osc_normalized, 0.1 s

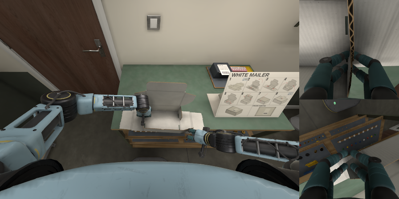R 282 -241 886, 35 25 -90, 24 91 34, 5, tips 19 -10 131, 19 10 131, -19 10 131, -19 -11 131. L 425 32 871, 21 -1 -98, 5 100 0, 0, tips 19 9 129, 19 -4 129, -19 -8 129, -19 5 129. Base. Head 0 58. Camera 118 -2 1539, 53 0 -85, 0 -100 0

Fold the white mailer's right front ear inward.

[0.049, 0.048, 0.018, 0.025, 0.151, -0.060, 0.92, 0.000, 0.000, 0.000, 0.000, 0.000, 0.000, 0.000, 0.000, 0.000, 0.000, 0.000, 0.000, 0.000, 0.000, 0.000, 0.000, 0.000, 0.000, 1.00, 0.000, 0.000, 0.000, 0.000, 0.000, 0.000, 0.000, 0.000, 0.000, 0.000, 0.000, 0.000, 0.000, 0.000, 0.000, 0.000, 0.000]
